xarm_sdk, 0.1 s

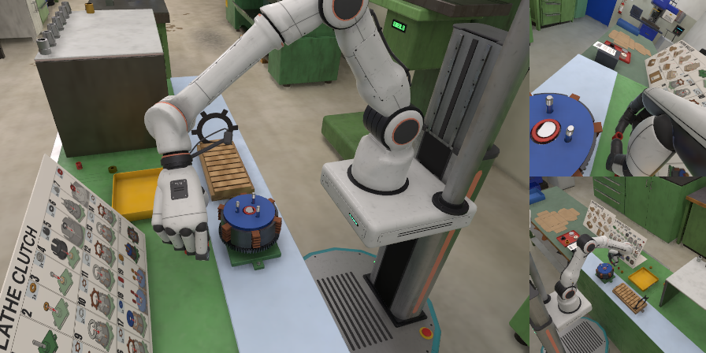R 577 130 883, -14 2 -99, 18 98 -1, 2, tips 24 49 154, 26 81 156, 9 64 89, -14 60 80, -31 59 72. Base. Camera 642 705 1498, -26 -77 -59, -95 30 4
arm.set_servo_cartesian([577.4, 129.6, 882.7, -179.4, -8.1, 169.3])
arm.set_gripper_position(12)
arm.move_thumb(24.2, 49.3, 154.1)
arm.move_index(26.1, 80.9, 156.2)
arm.move_middle(9.4, 64.1, 89.3)
arm.move_ring(-14.2, 60.1, 79.6)
arm.move_little(-31.1, 59.3, 72.3)
base.move(0.0, 0.0, 0.0)

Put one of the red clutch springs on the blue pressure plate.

arm.set_servo_cartesian([565.3, 116.1, 933.9, -178.5, -8.9, 171.7])
arm.set_gripper_position(0)
arm.move_thumb(25.2, 54.9, 152.2)
arm.move_index(27.0, 75.3, 153.7)
arm.move_middle(9.4, 64.2, 89.2)
arm.move_ring(-14.6, 60.2, 79.7)
arm.move_little(-30.4, 58.9, 72.9)
base.move(-0.1, 0.2, 0.0)
